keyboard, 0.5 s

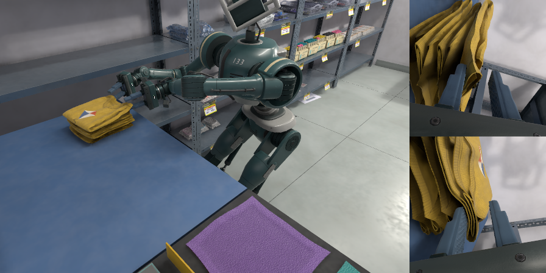R -410 525 1110, -47 14 -87, -10 -99 -10, 30. L -318 520 1020, -84 13 -52, -9 -99 -9, 30. Base. Camera 1416, 0 56 83, 100 0 0

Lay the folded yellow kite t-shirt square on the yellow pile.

R> d15 w29 L> d27 w17
